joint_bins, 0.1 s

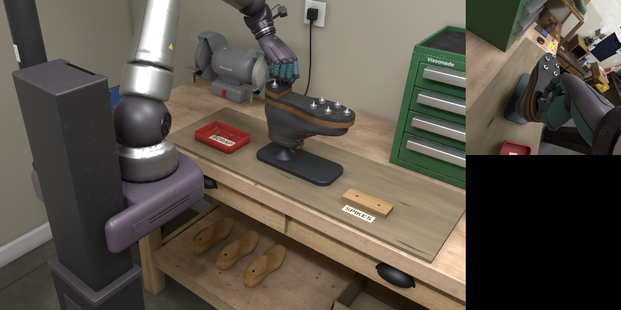R joints -25 35 -18 83 -26 76 115, 559 1 237, 0 0 -100, -10 -99 0, 3, tips 18 33 106, 19 59 108, 6 44 68, -10 40 61, -21 40 55. Torso joints 774. Base. Camera -453 -669 727, 66 55 -51, 65 -76 1

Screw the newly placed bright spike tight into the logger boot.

128 130 127 125 131 131 132 0 128 128 128 128 128 128 128 128 126 128 129 127 128 128 127 128 128 128 128
